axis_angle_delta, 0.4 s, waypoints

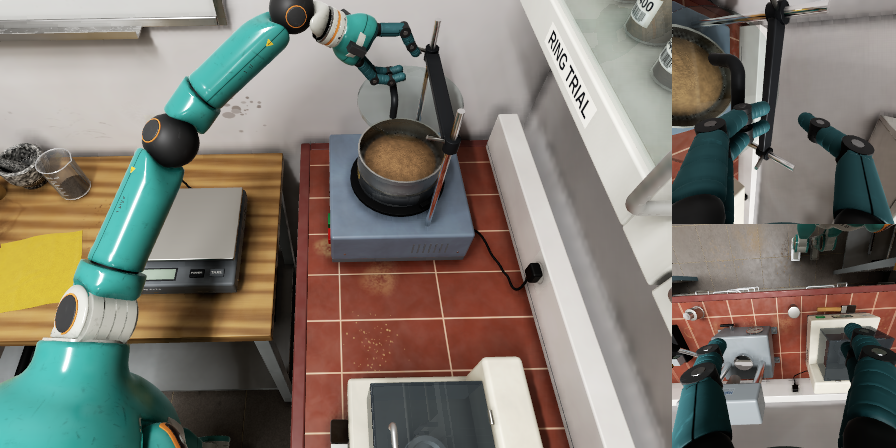R 363 -242 470, 0 0 -100, 0 100 0, 126, tips 0 -75 146, 12 74 147, -12 74 147. L 578 648 483, 85 12 -52, 51 9 86, 31, tips 0 25 145, 12 -24 147, -12 -24 146. Camera 441 -52 998, 0 55 -84, 100 -2 -1

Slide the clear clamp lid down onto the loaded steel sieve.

right position: 0.0 0.0 0.0
left position: 1.0 0.0 -5.0; rotation: 0.47 -0.86 -0.20 0.2; gripper: 3.1; thumb: 0.0 0.0 0.0; index: 0.0 0.0 -0.1; middle: 0.0 0.0 0.0
